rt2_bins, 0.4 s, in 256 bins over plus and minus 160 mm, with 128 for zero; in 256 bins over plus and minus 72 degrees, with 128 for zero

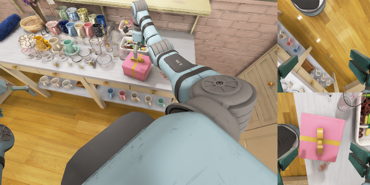R 509 -415 178, 2 0 -100, 57 -82 1, 120. L 552 213 219, 0 0 -100, 0 100 0, 120. Camera 71 -43 657, 38 -33 -86, -65 -76 0

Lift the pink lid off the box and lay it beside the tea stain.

0 128 133 130 128 130 126 0 128 128 128 128 128 128 0
